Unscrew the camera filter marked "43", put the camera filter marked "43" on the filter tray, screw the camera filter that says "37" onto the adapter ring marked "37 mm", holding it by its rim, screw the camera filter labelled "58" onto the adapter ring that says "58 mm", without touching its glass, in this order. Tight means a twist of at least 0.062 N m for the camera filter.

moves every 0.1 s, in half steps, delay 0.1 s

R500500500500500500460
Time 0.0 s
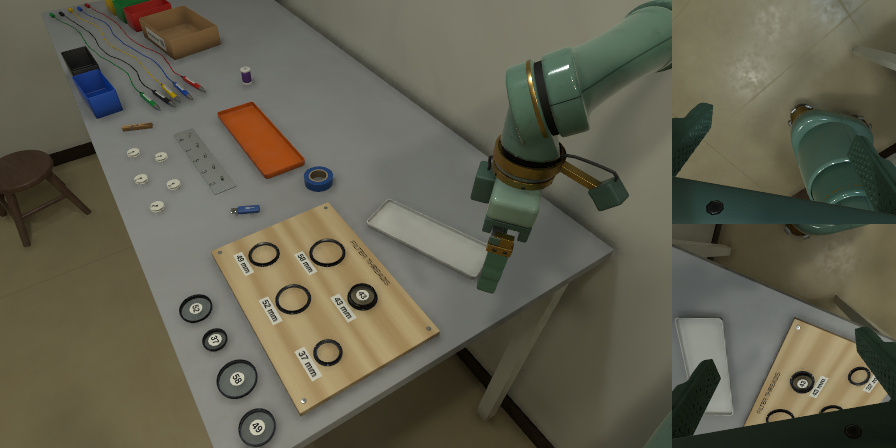C545 R547613347500600500462500408110e607557387 L438604212500600500538500592110e488558161

R488508504500520500460
R467520514500554500460
R446534523500574500478
R429544530500578500500
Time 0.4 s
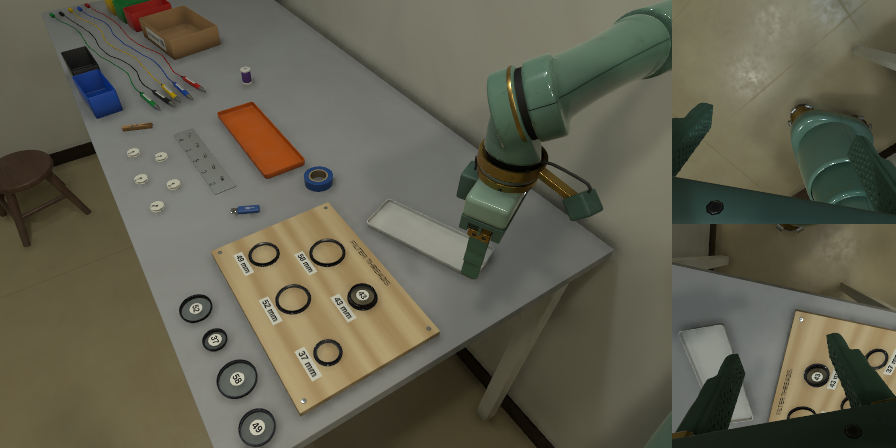C545 R541618350501600499433500426055e603561386 L438605212500600500538500592110e488558161

R423552532501578502500
R423556532501580502500
R426560532501580502500
R427564531501578502500
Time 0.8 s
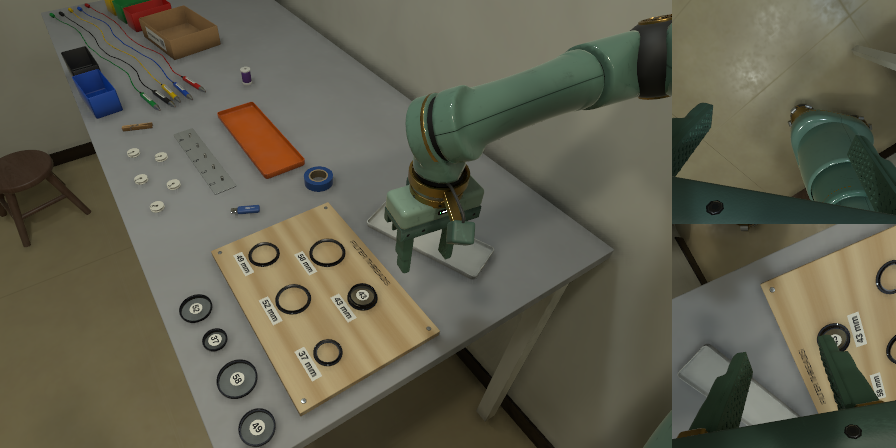C545 R523630357501600499403501477055e591570382 L438605212500600499538500592110e488558161

R433570529503578503500
R439574526504578502500
R452570521503578503500
R470556514503578503500
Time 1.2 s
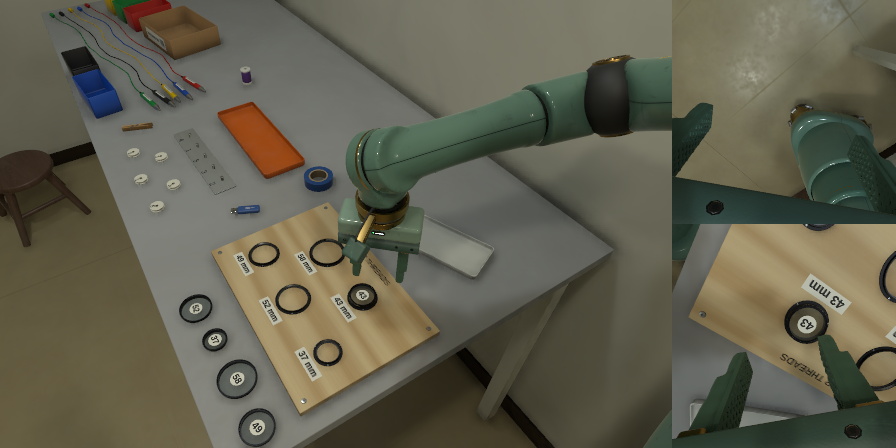C545 R510646362501600499407501536055e580578375 L437605212500600499538500592110e488558161

R488536507503558503500
R497514503501526502500
R500502500
hold
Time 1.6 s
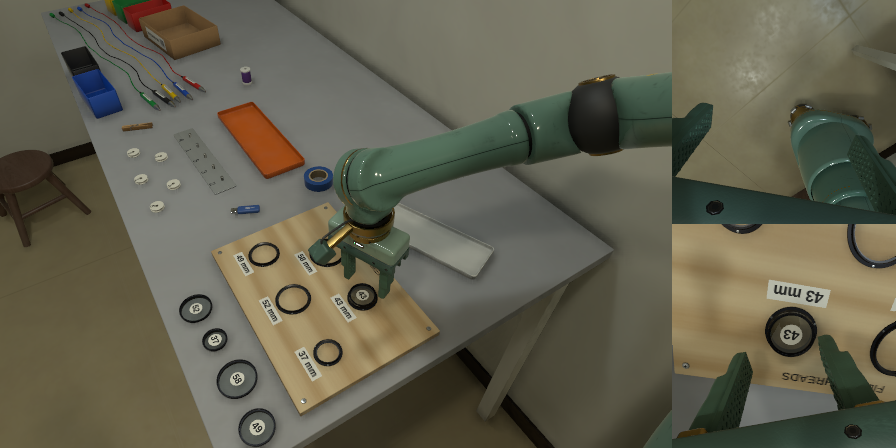C545 R508650363500600500420501559055e578581373 L438605212500600500538500592110e488558161

hold
R498506501501506502500
R497518503501514502500e498514488
R494524502501518502500e498528478
R490524500501520502500e504562448
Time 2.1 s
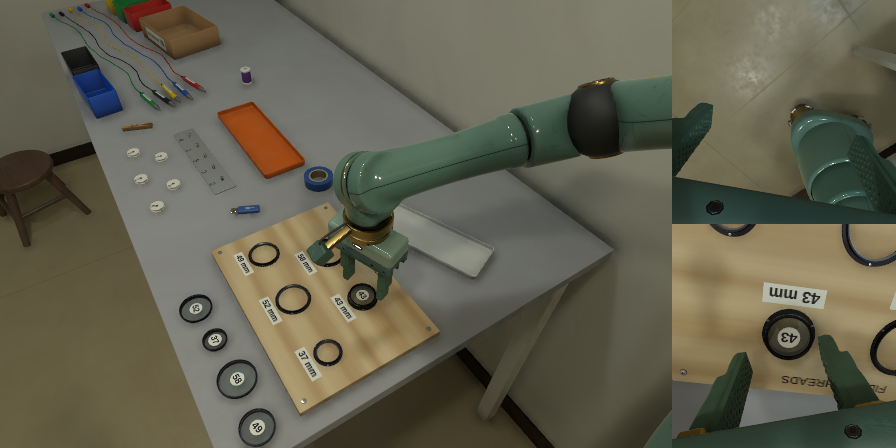C545 R507653364500600500424500565055e578584370 L438605212500600500538500592110e488558161

R500526503500518500500e510572433
R510530502e508548450 L502498499
R506522501e502522477
Re499508493
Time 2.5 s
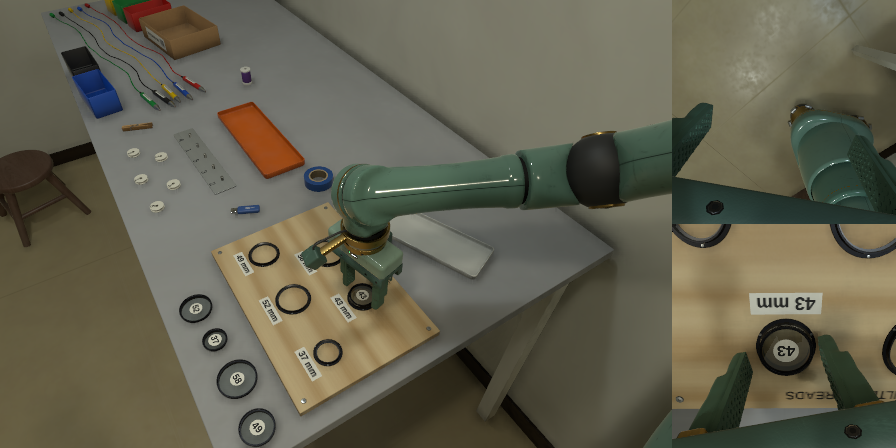C545 R506659364499600500431500572055e579594360 L438604212500600500538500592110e488558161

hold
hold
hold
hold
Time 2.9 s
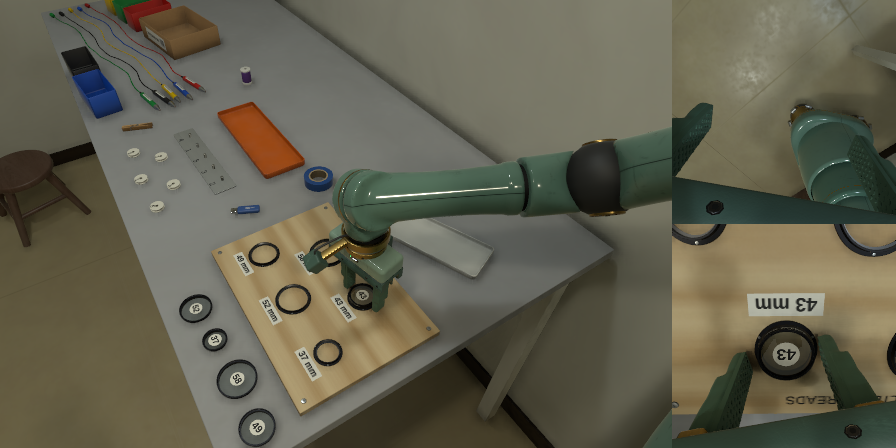C545 R506659364499600500431499572055e579595360 L438605212500600500538500592110e488558161

R500500500500500500495
hold
R502498499500500500495
hold
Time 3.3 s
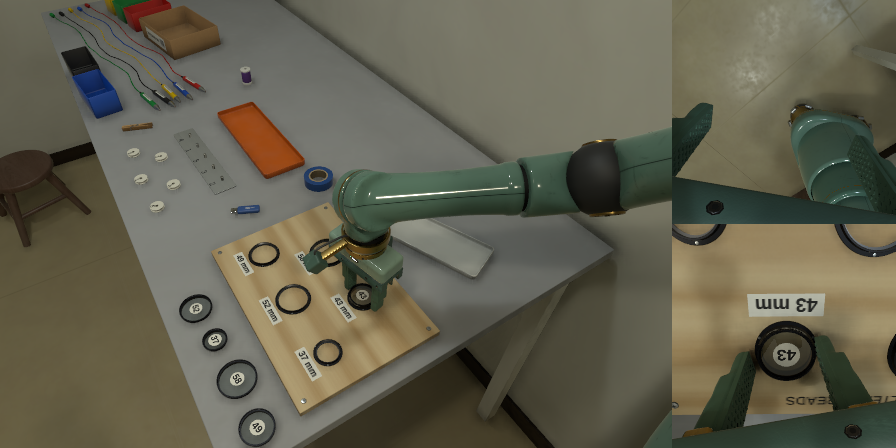C545 R506659364499600501431499572045e579595360 L438605212500600499538500592110e488558161

R503500497500500500495
hold
R503498497499492498495
R502498499499454498500
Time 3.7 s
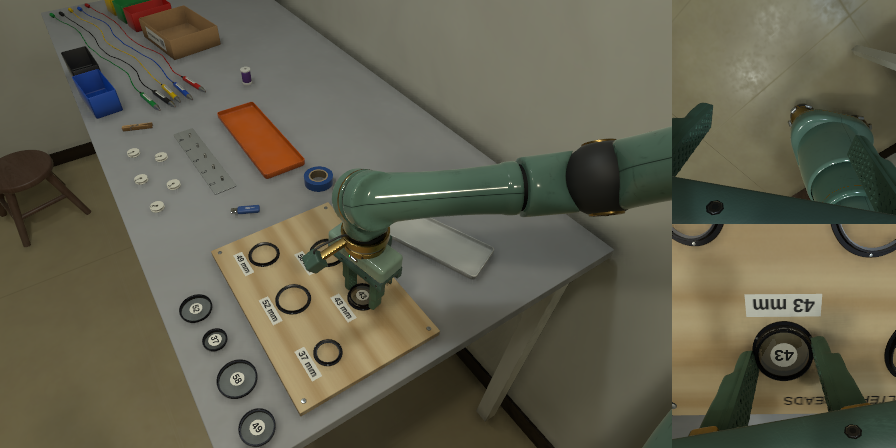C545 R506659365499600501430499571044e579595360 L438605212500600499538500592110e488558161

R502498499499412498500
R502498499499394498500
R502498499499392498500
R500498500500392497500
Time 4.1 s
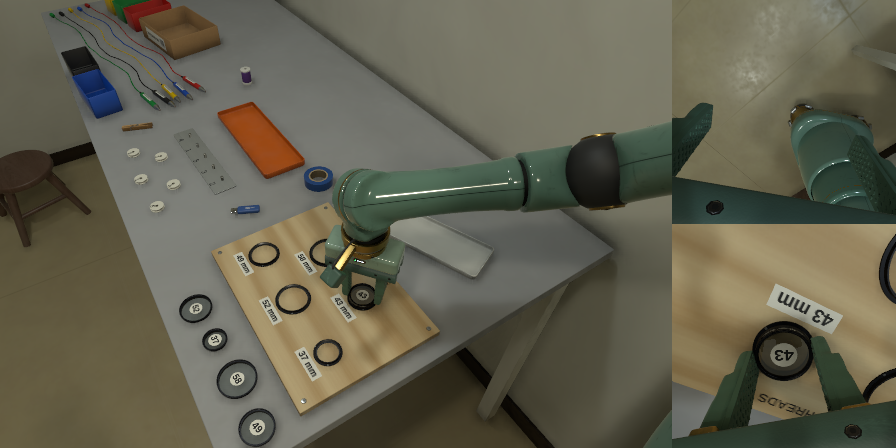C545 R506659365499600501401499515044e579593362 L438605212500600500538500592110e488558161

R500498500500390497500
R500498500500390497500
R500496500500392497500
R500496500500392497500
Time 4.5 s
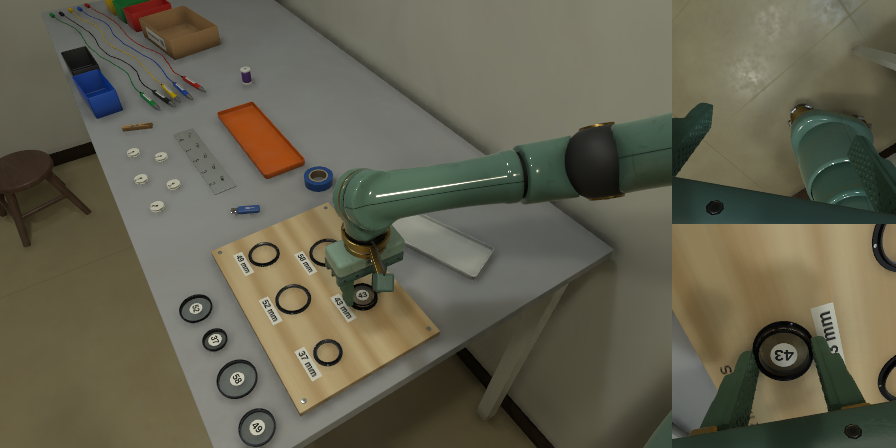C545 R506659364499600500423499437044e578590365 L438605212500600500538500592110e488558161

R500498500500390497500
R500496500502390499500
R500496500502392499500
R500496500502392499500
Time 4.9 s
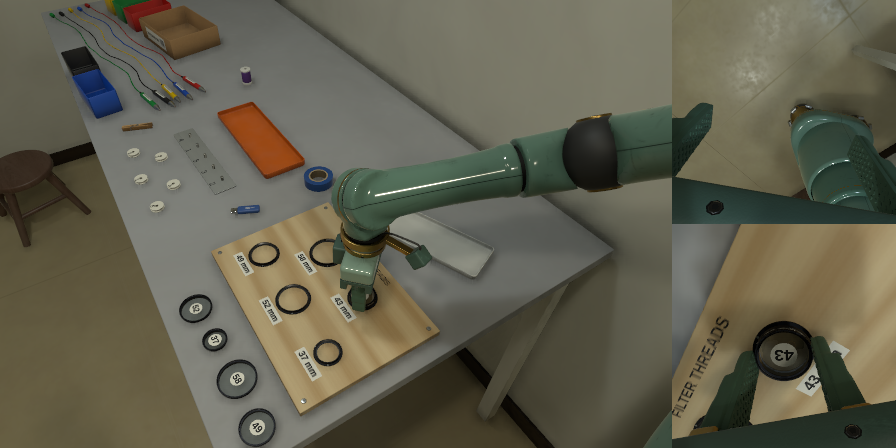C545 R506659364499600500495500400044e577589366 L438605212500600499538500592110e488558161

R500496500502390499500
R500496500500390500500
R500496500499392498500
R500496500502392499500
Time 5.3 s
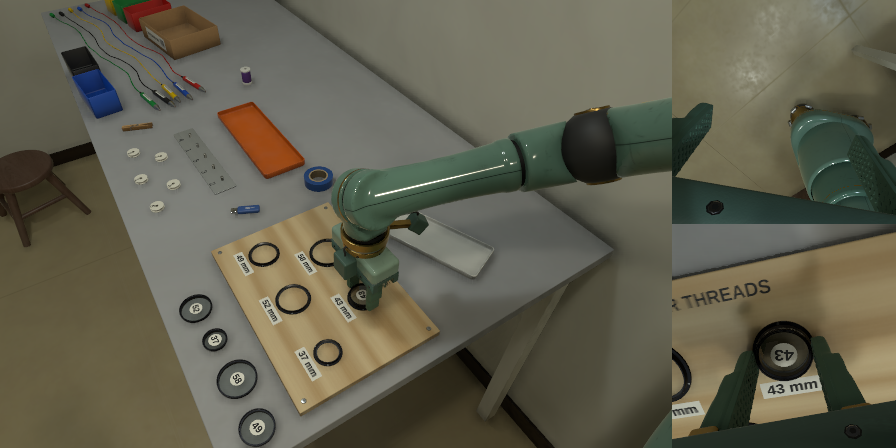C545 R506659364499600500570501429044e577587368 L438605212500600499538500592110e488558161

R498496501502392499500
R498496501499392498500
R498496501499390498500
R498496501500390500500
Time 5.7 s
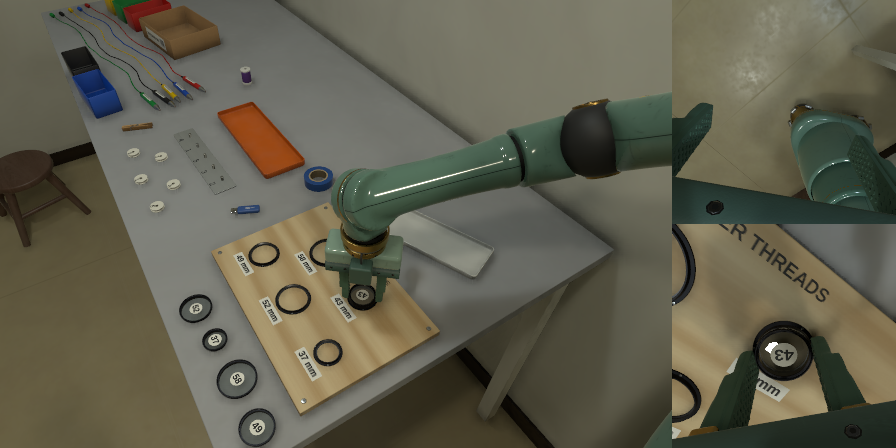C545 R506659364500600500599500515044e576585369 L438604212500600500538500592110e488558161

R498496501502392499500
R498496501502392499500
R498496501500390500500
R498498501500390500500
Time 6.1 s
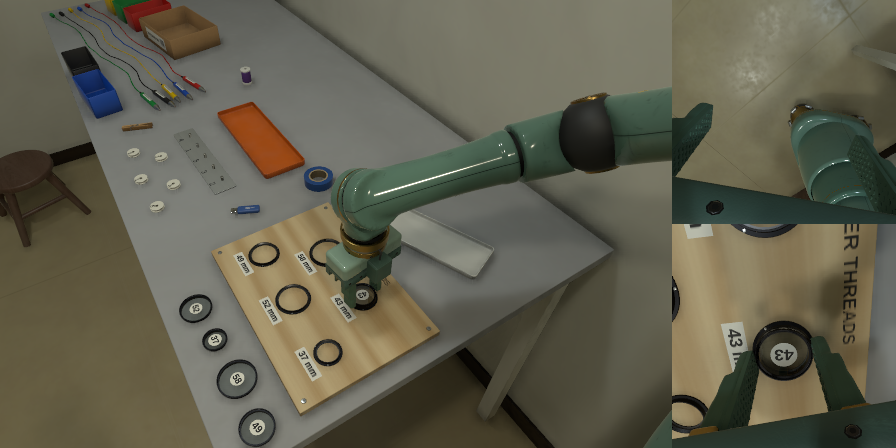C545 R506659364500600500556500583044e576584370 L438604212500600500538500592110e488558161

R498496501500392500500
R498496501500392500500
R498496501500396500500
R498496501500414500500
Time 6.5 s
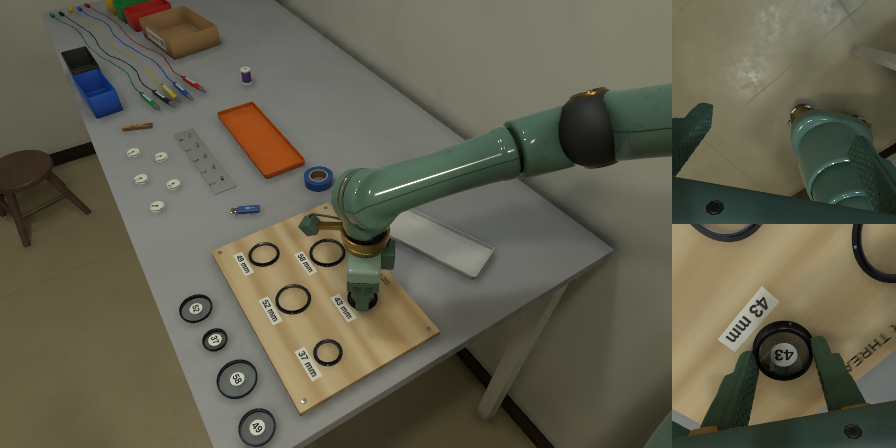C545 R506659364500600500487500599044e576583370 L438605212500600500538500592110e488558161

R497496500500438500500e494490505
R497496500500466500500
hold
hold
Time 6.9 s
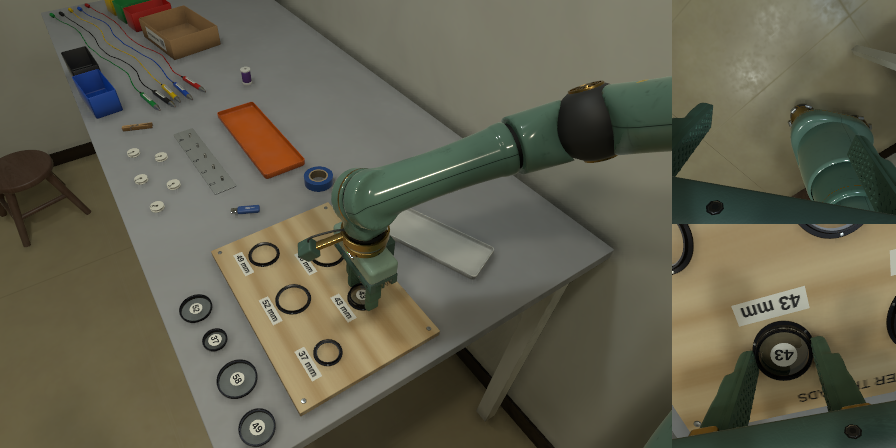C545 R507659364500600500450500586044e575582371 L438604212500600500538500592110e488558161

R500500500500500500500
hold
hold
hold
R500500500500500500500
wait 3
R500500500500500500510
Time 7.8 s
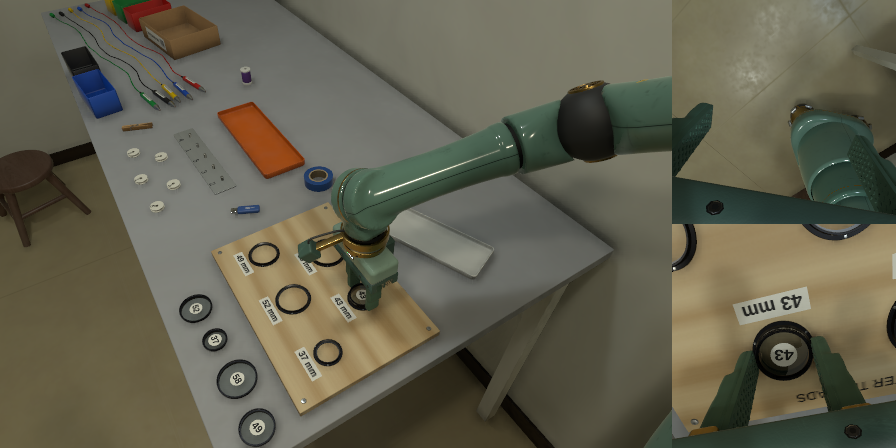C545 R506659364500600500449500586044e575582371 L438605212500600500538500592110e488558161

R500498500500502500500
R498496501
hold
R500498500501502502500
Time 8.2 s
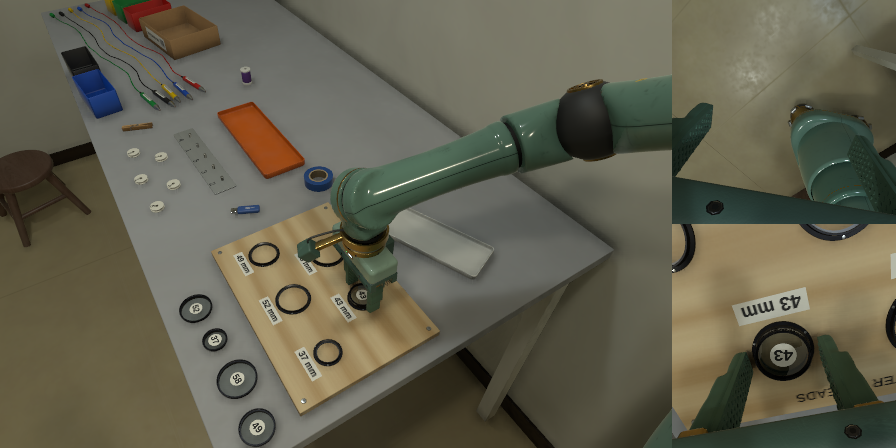C545 R506659365500600500450500586054e575581371 L438605212500600500538500592110e488558161

R500500500501532502500
R502500499498576501500
R502500499498604501500e500498500
R502502499501614502500
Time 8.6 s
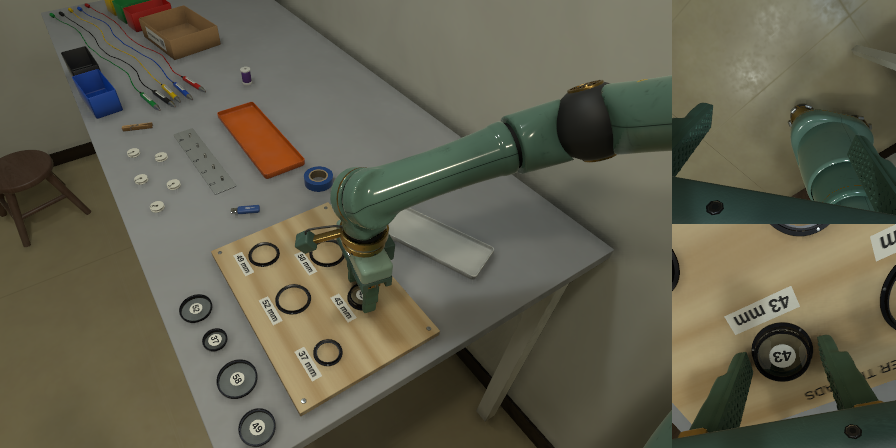C545 R506659364499600500486500599054e575581371 L438605212500600500538500592110e488558161

R502500499501614502500
R502500499501614502500
R501500502501614502500
R500500500498614501500
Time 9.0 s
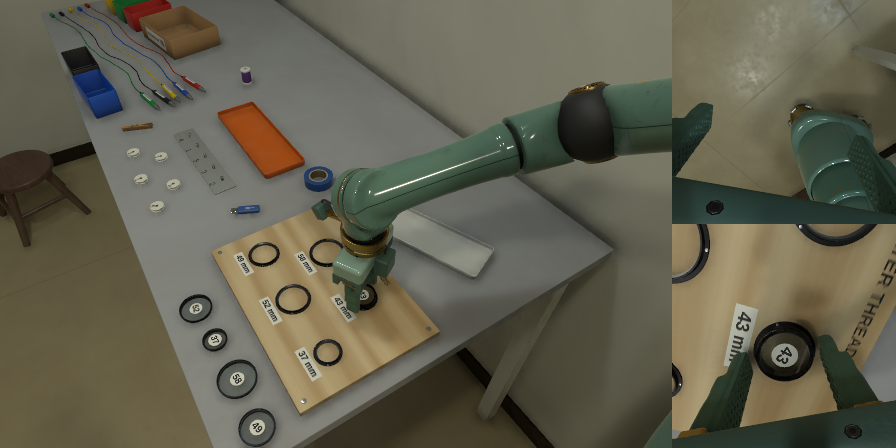C545 R506659364499600501567500575054e575582370 L438605212500600500538500592110e488558161

R502498499498614501500
R502498499501614502500
R500498500501614502500
R500500500500614500500
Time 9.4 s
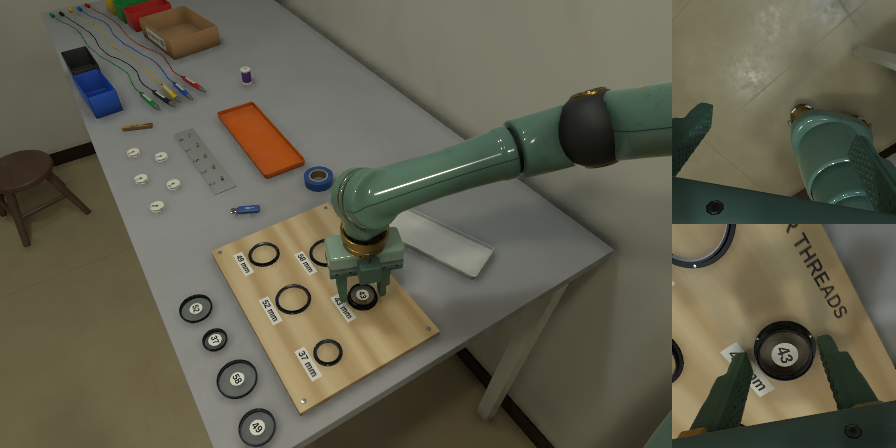C545 R506659364499600500599501486054e576584370 L438605212500600500538500592110e488558161

R501500502500614500500
R501500502501614502500
R500498500500614503500
R502498499500614503500e501500502
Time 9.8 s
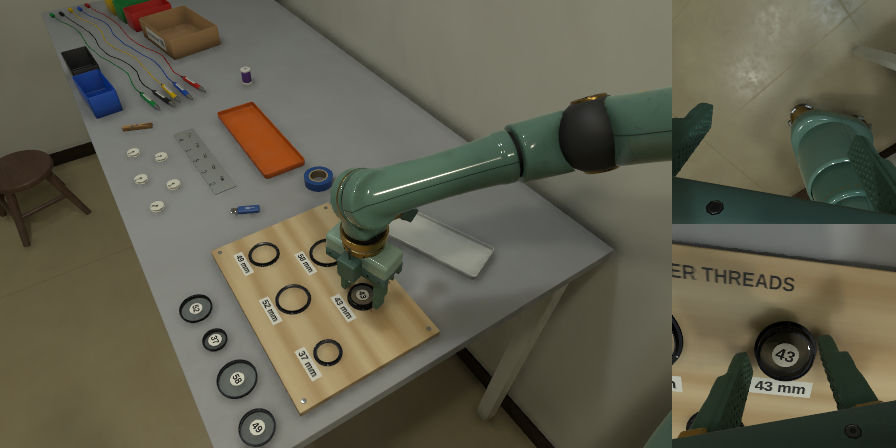C545 R506659365499600500553501415054e576585369 L438605212500600500538500592110e488558161

R502500499500614500500
R500500500500614500500
R500500500501614502500
R502498499501614502500
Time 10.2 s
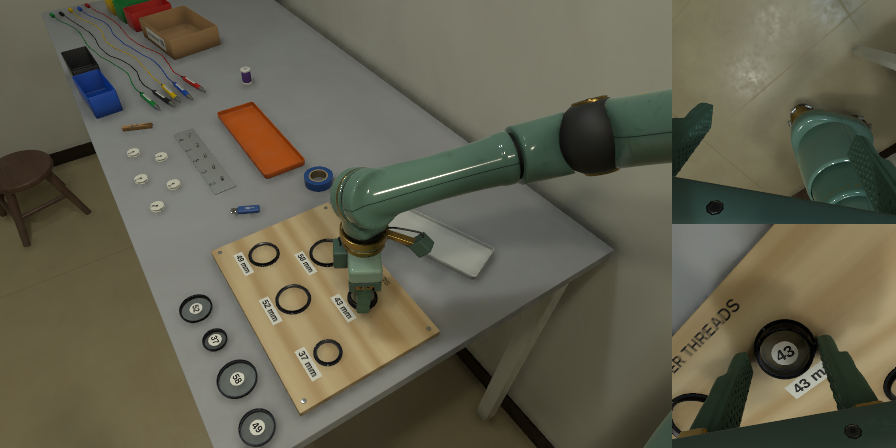C545 R506659365500600500480500402054e576586368 L438605212500600500538500592110e488558161

R502498499500614503500
R500500500500614503500
R500500500501614502500
R500498500500614500500
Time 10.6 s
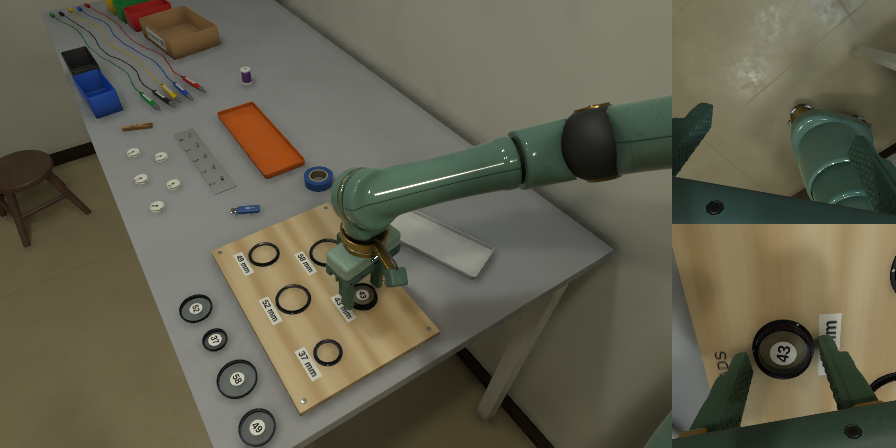C545 R506659365500600501407500462054e577587367 L438605212500600500538500592110e488558161

R500498500500614503500
R502500499500614503500
R502500499500590500500
R500498500500556500500e498498501
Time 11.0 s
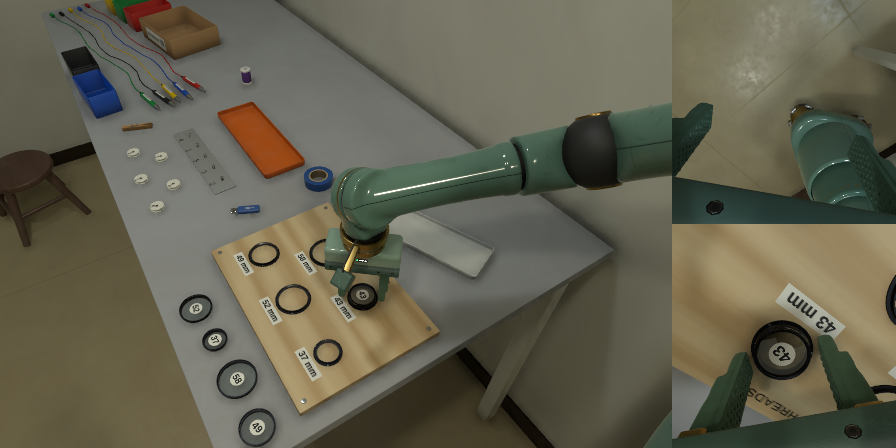C545 R506659364499600500406499534054e577589365 L438605212500600500538500592110e488558161

R500498500501536502500
R501498502501530502500
R503500500500528500500
R502500499500528500500
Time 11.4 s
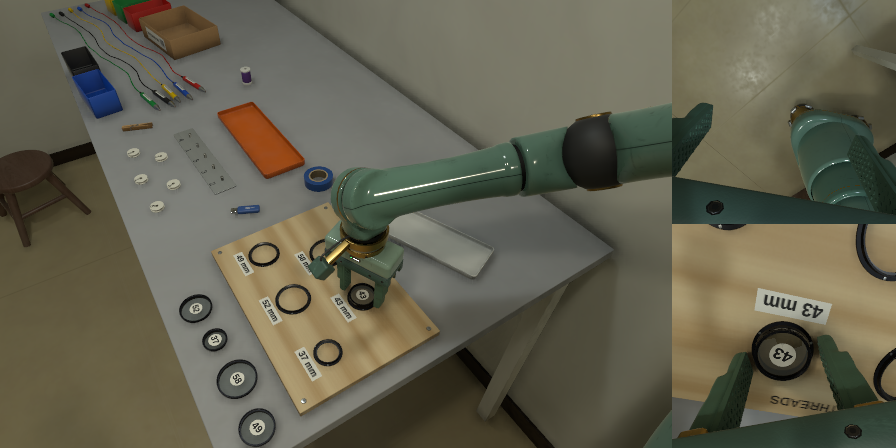C545 R506659365499600500420499560054e577589366 L438605212500600500538500592110e488558161

R499498498500528500500
R497498497500526500500e504538461
R502500499500518500500e508548450
R508504501
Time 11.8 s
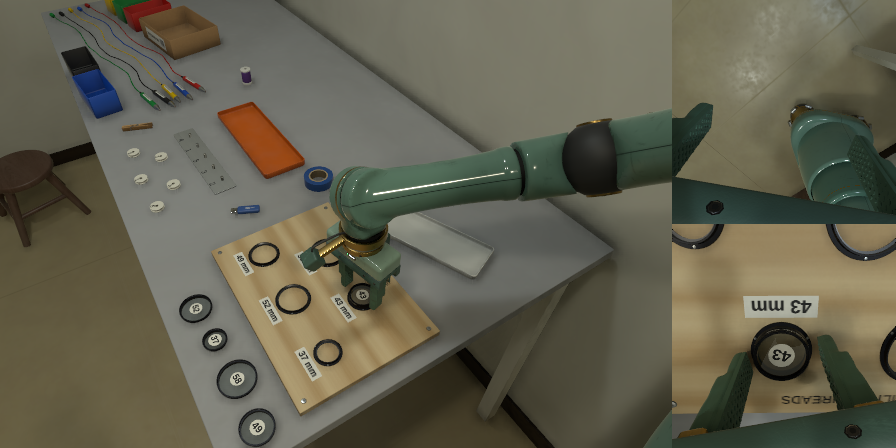C545 R505659364499600500433500575054e578595359 L438605212500600499538500592110e488558161

hold
hold
R500500500500500500495
hold
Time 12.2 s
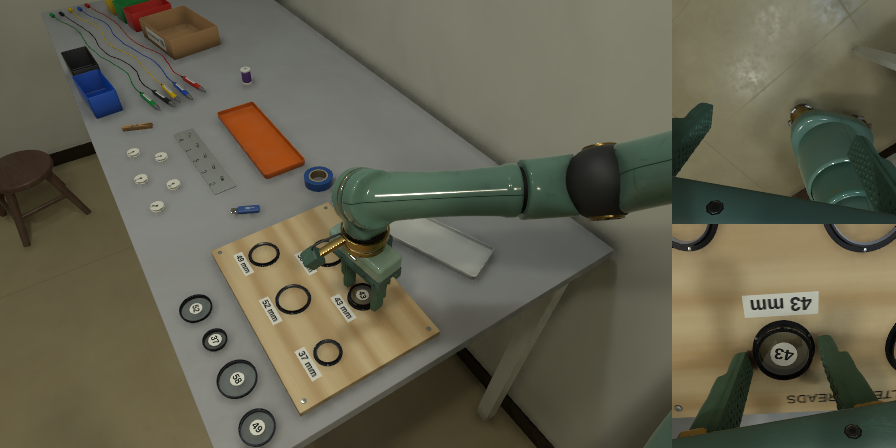C545 R506659365499600500435499576050e578595359 L438605212500600499538500592110e488558161

R502498499500500500495
hold
R502500499500500500495
hold
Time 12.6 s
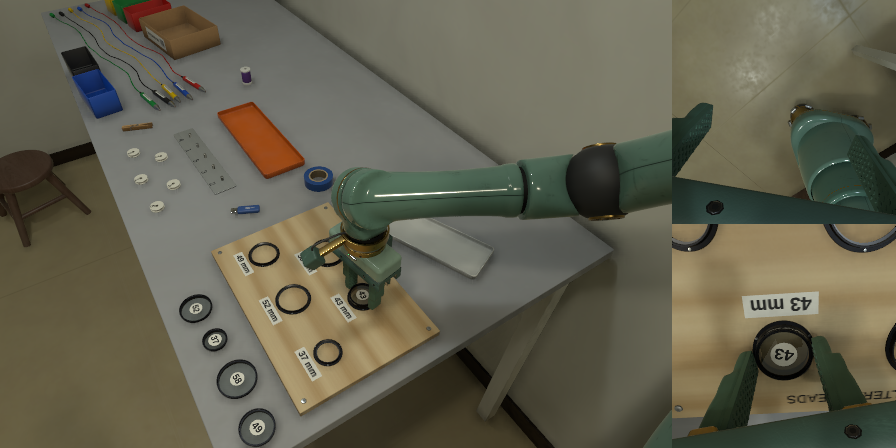C545 R506659365499600500435499576045e578595359 L438605212500600500538500592110e488558161

R500500500500498500495
R500500500500462500500
R500500500500418500500
R500500500499396498500
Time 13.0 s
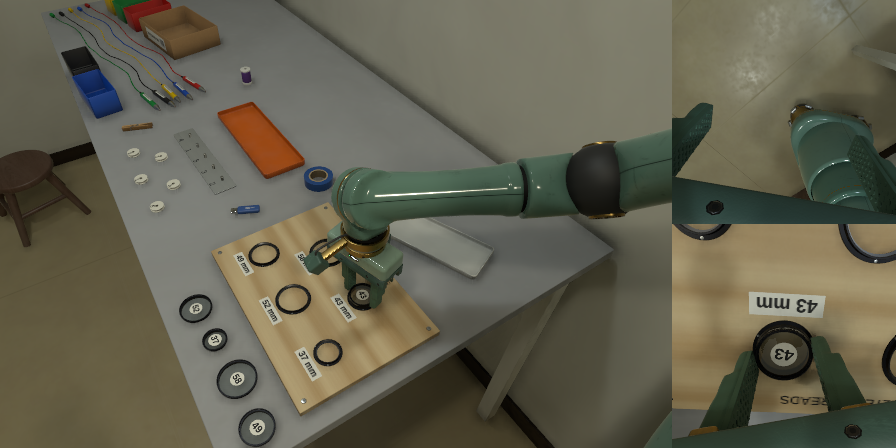C545 R506659365499600500415499552044e578594360 L438605212500600500538500592110e488558161

R500500500499392498500
R500500500499390498500
R500500500500390497500
R500500500500390497500
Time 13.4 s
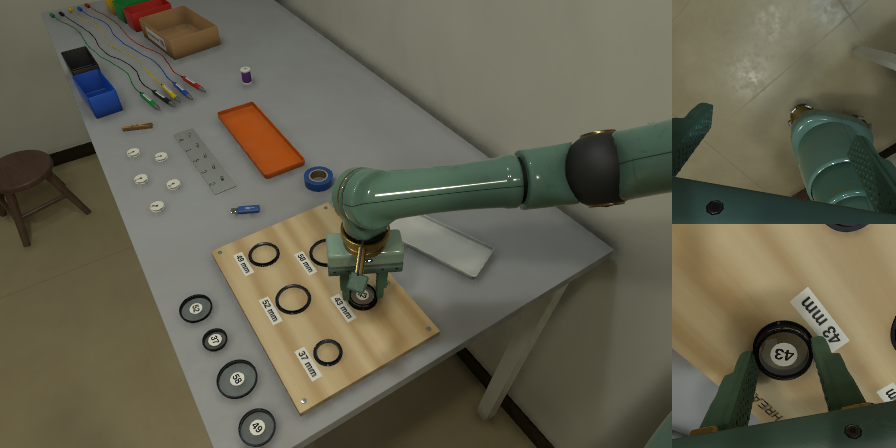C545 R506659365499600500404499472044e578592363 L438605212500600500538500592110e488558161

R500500500499390498500
R500500500499390498500
R500500500502390499500
R500500500502390499500
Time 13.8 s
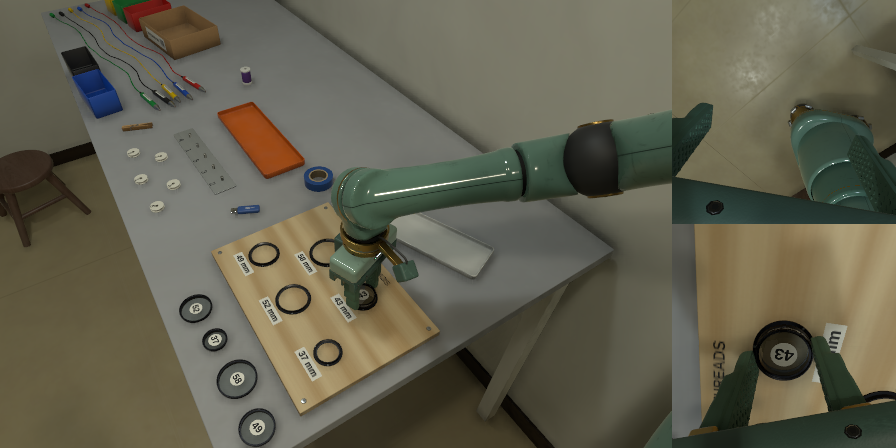C545 R506659364499600500467500406044e578590365 L438605212500600500538500592110e488558161

R500500500500390497500
R500500500500390497500
R500500500500390500500
R500500500500390500500
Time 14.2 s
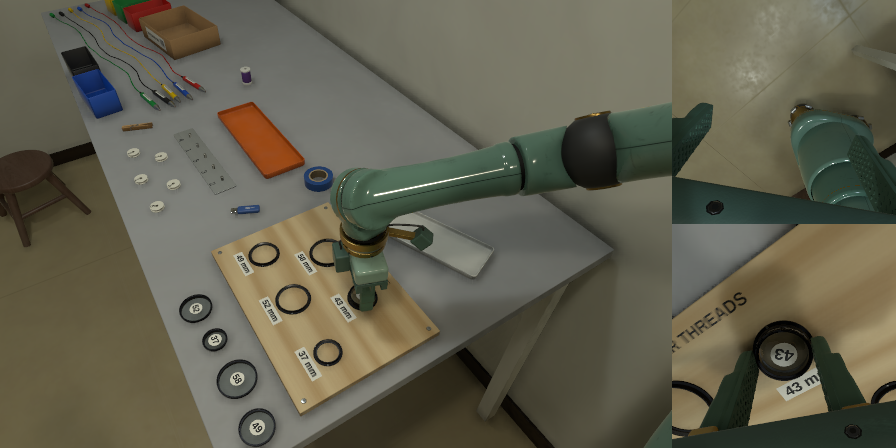C545 R506659364500600500538500408044e577588366 L438605212500600500538500592110e488558161

R500500500500390500500
R500500500499390498500
R500500500500390497500
R500498500500392497500
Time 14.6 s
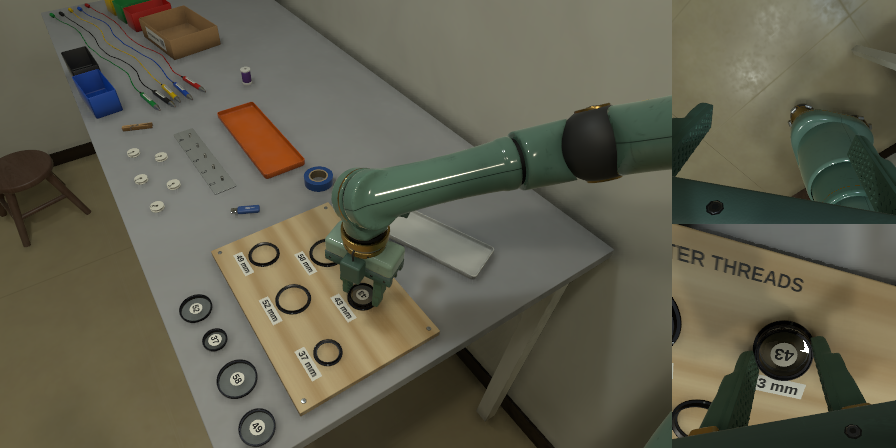C545 R506659364500600500594501467044e577586368 L438605212500600500538500592110e488558161

R500498500499390498500
R500498500499390498500
R500498500500390500500
R500498500502390499500
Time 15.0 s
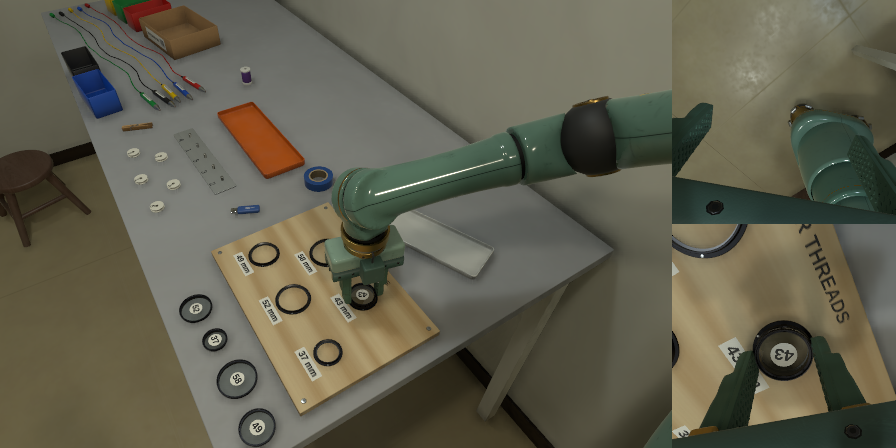C545 R506659364499600500582501557044e577585369 L438605212500600500538500592110e488558161

R500500500502390499500
R500500500500390497500
R500500500500390497500
R500500500500390500500
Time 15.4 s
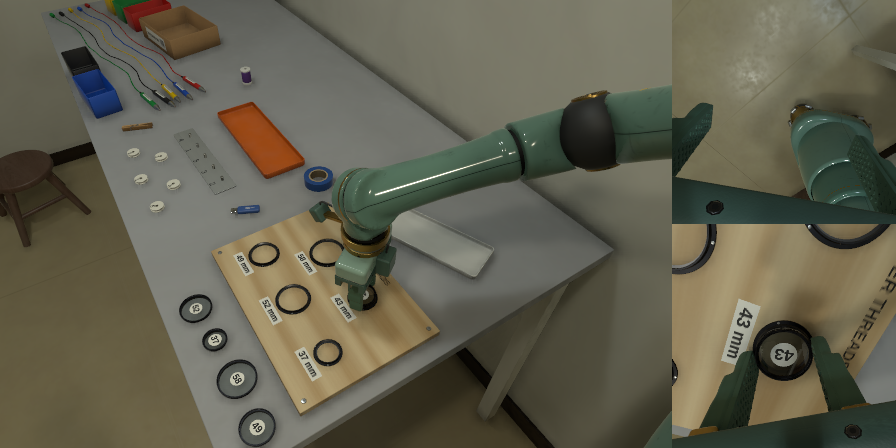C545 R506659364500600500523500597044e576584370 L438604212500600500538500592110e488558161

R500498500500392500500
R500500500502410499500
R500500500500432500500
R500500500500462500500
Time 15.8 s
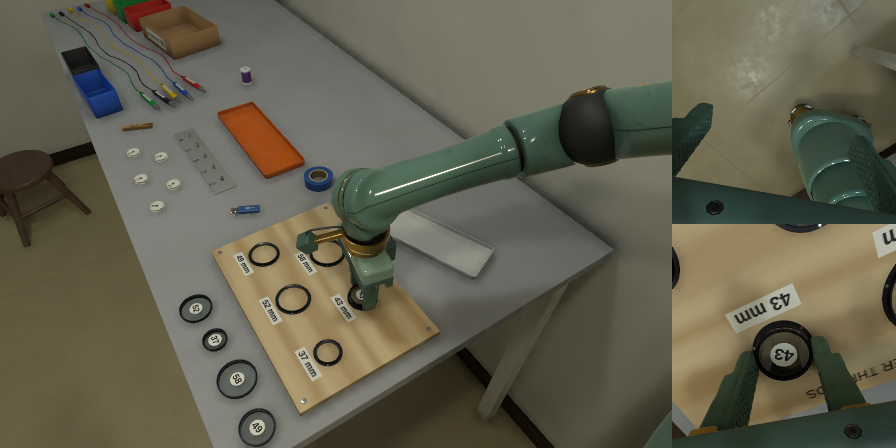C545 R506659364499600500456500590044e576583370 L438605212500600500538500592110e488558161

R500500500500486500500
hold
hold
R500500500500500500510
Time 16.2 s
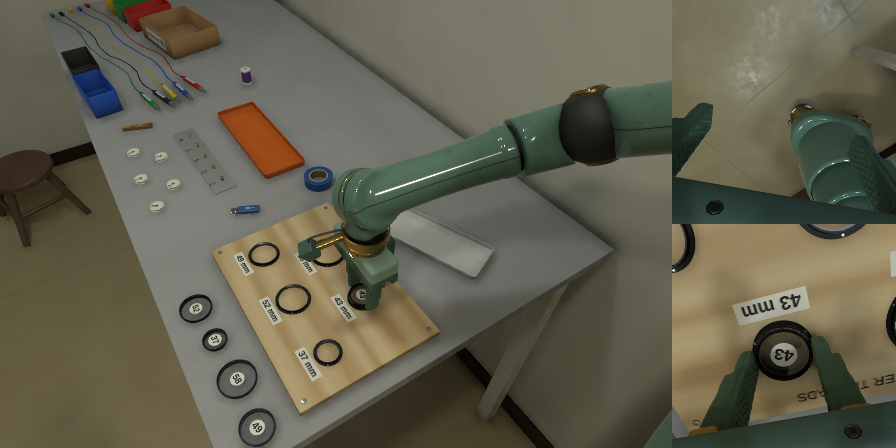C545 R506659364499600500451499587047e576583371 L438605212500600500538500592110e488558161

hold
R500498500
hold
R500498500500504500500
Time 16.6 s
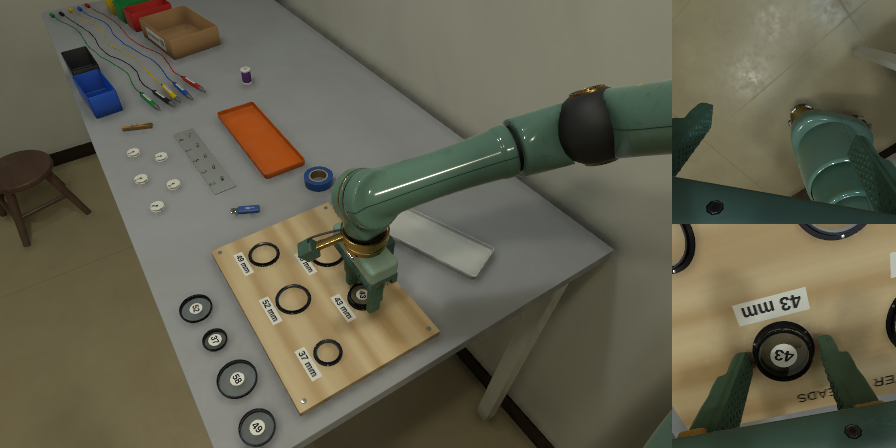C545 R506659364499600500450500587054e576583371 L438605212500600500538500592110e488558161

R500500500500536500500
R502500499500578500500
R503500500500598500500
R500500500501600502500
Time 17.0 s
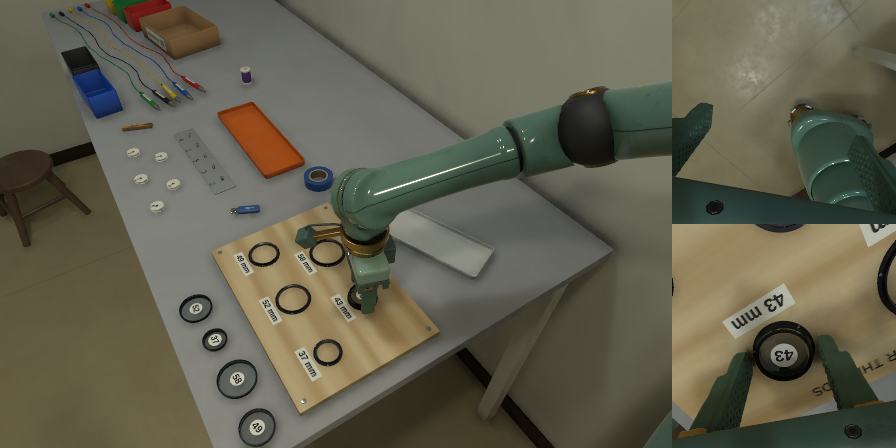C545 R506659364500600500497500600054e576583370 L438605212500600500538500592110e488558161

R502500499501568502500
R502498499500528500500
hold
hold
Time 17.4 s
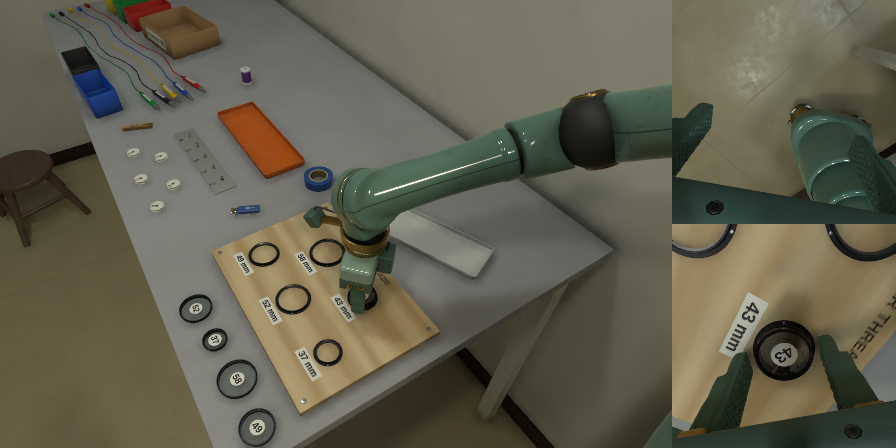C545 R506659364500600500528500596054e576584370 L438605212500600500538500592110e488558161

R500500500500498500495
hold
R503500500500500500495
hold
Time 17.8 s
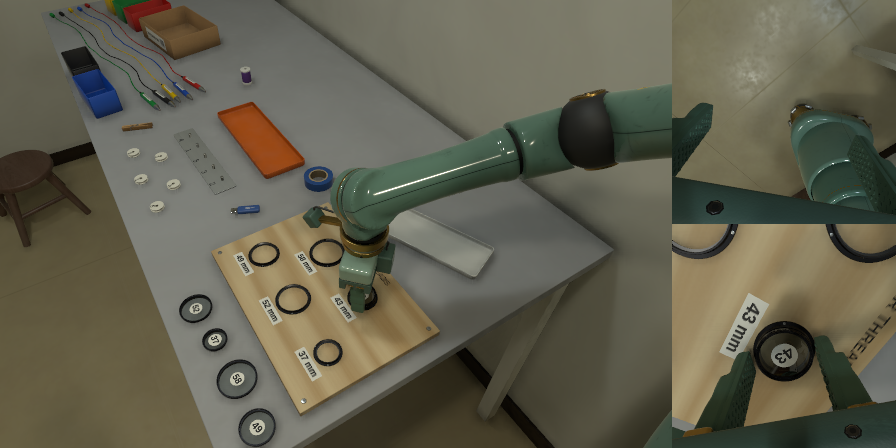C545 R506659364500600500528500596045e576584370 L438605212500600500538500592110e488558161

R502500499500500500495
hold
R500500500500496500495
R500498500500460500500
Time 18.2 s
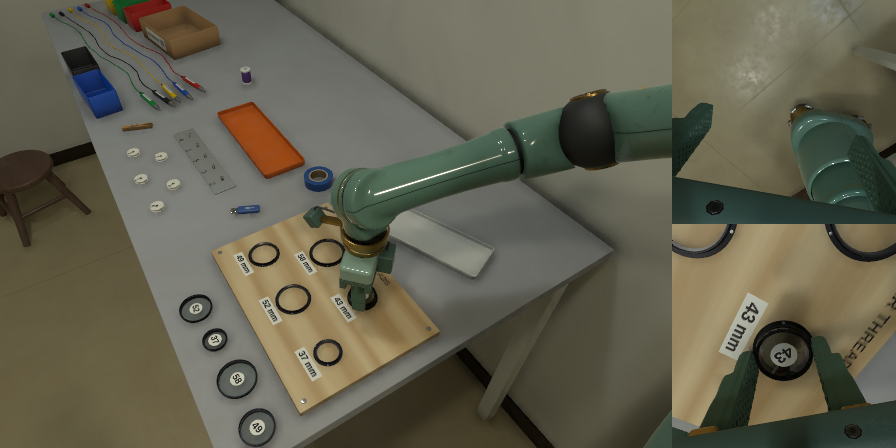C545 R506659364500600500527500596044e576584370 L438605212500600500538500592110e488558161

R500498500499416498500
R500498500499412498500
R500498500500432500500
R500496500500460500500
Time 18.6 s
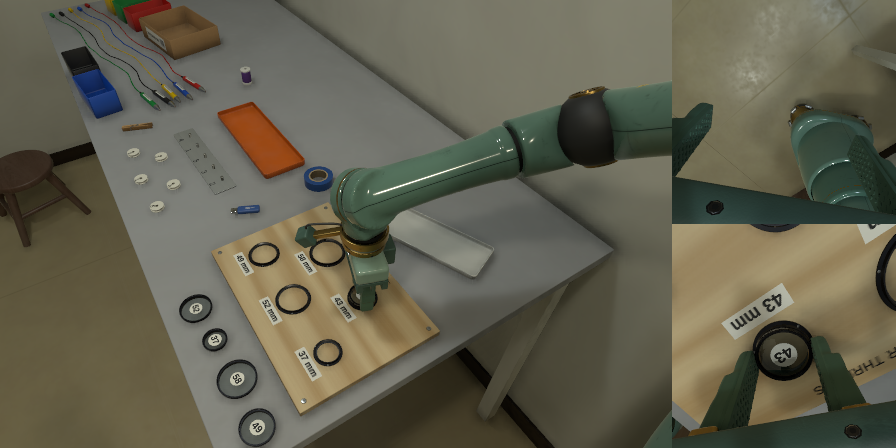C545 R506659364500600500466500594044e575583370 L438605212500600500538500592110e488558161

R500494500
R502496499500498500500
hold
hold
R500482500
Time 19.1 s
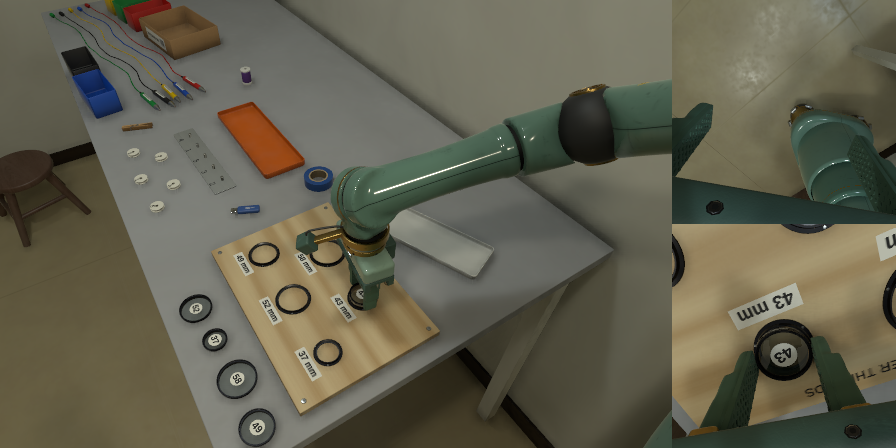C545 R507658364500600500463500593044e576583371 L438605212500600500538500592110e488558161

R501464504500508500500
R517460527500546500500
R534468555500588500500
R548482575498606501500
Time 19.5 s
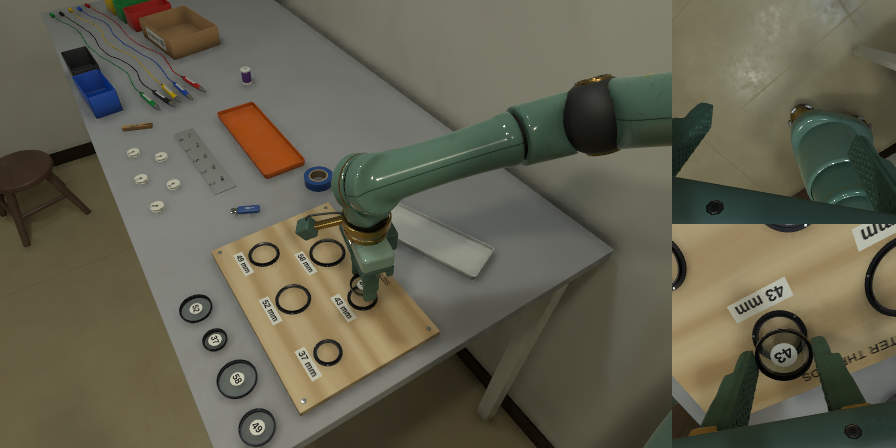C545 R509652368500600500487500599044e580578375 L438605212500600500538500592110e488558161

R554496585501610502500
R556506588501610502500
R556512588501608502500
R556518588503608500500
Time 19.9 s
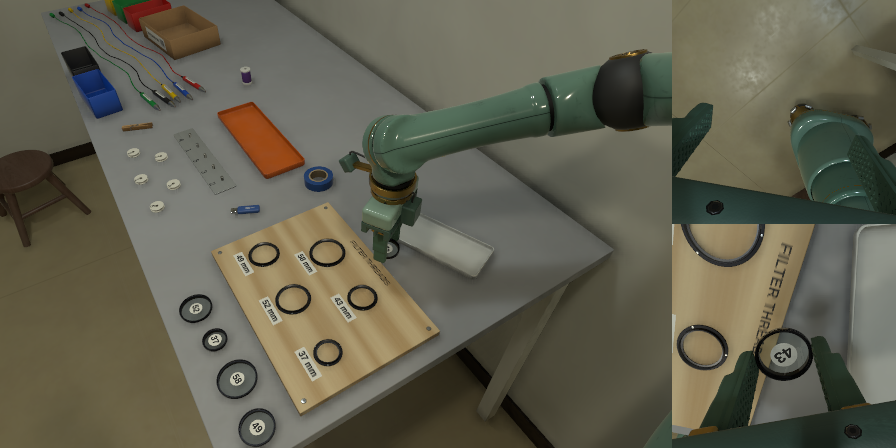C545 R520651387500600500565500576044e590575380 L438605212500600500538500592110e488558161

R554526582502608499500
R542528564501608502500
R530526543503600500500
R515514521503562500500
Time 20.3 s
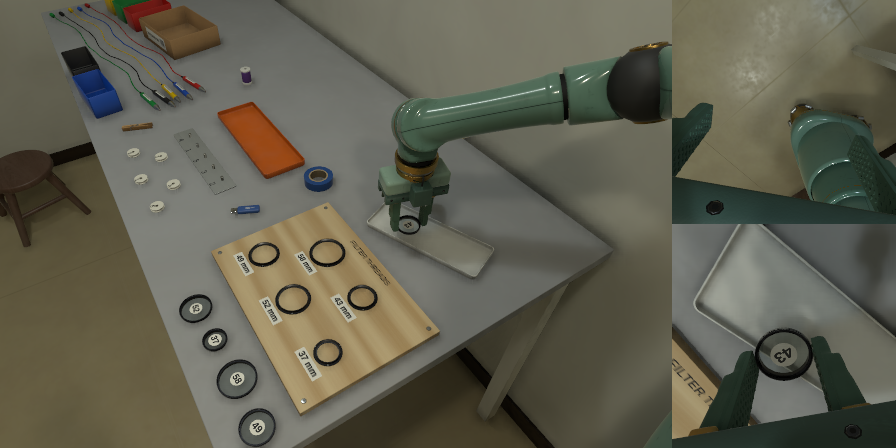C545 R530657403500600500600500504044e593575380 L438605212500600500538500592110e488558161

hold
R500498500500502500500
hold
R500500500500500500500
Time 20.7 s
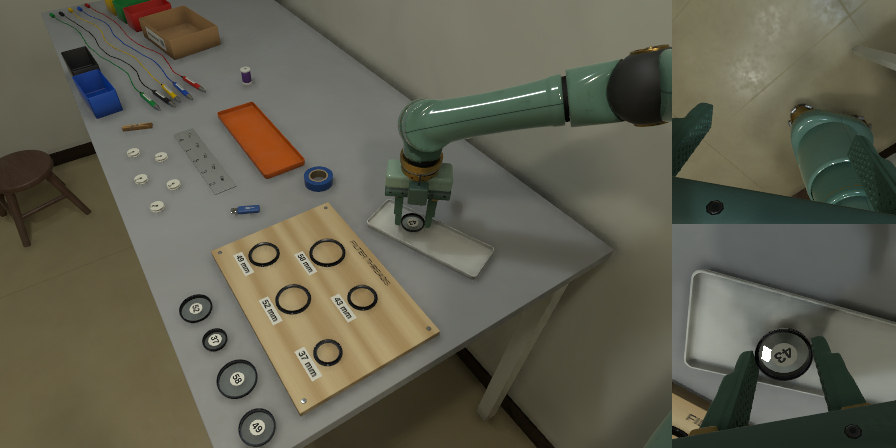C545 R531658405500600500599500485044e593575380 L438605212500600500538500592110e488558161

hold
R502504499
R502508499
R500510500
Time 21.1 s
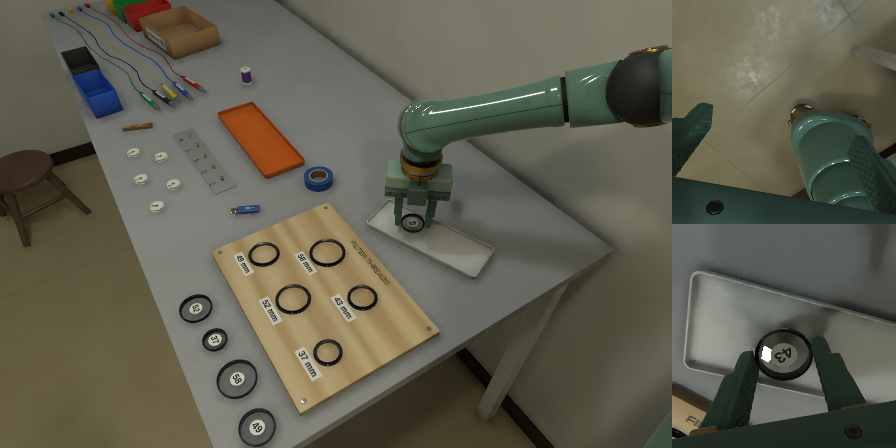C545 R531659405500600500599500485044e593576379 L438605212500600500538500592110e488558161

R500510500
R502510499
R502510499
R500510500
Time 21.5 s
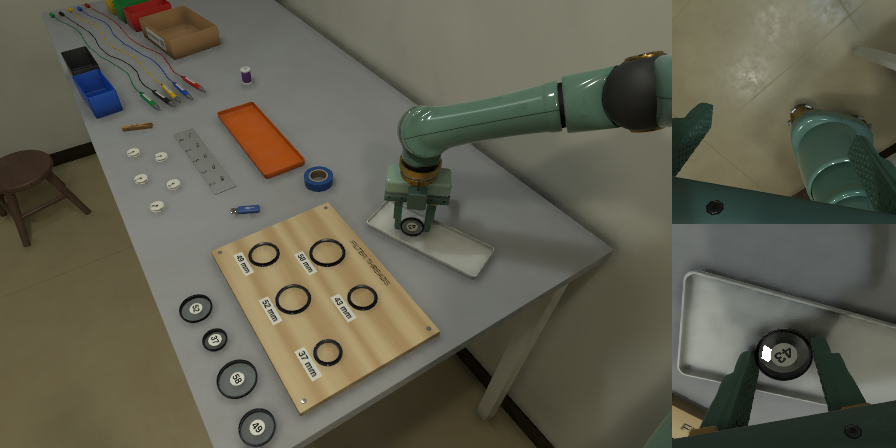C545 R531662405500600500599500485044e592577379 L438605212500600500538500592110e488558161

R500508500
R502508499
R500500500
hold
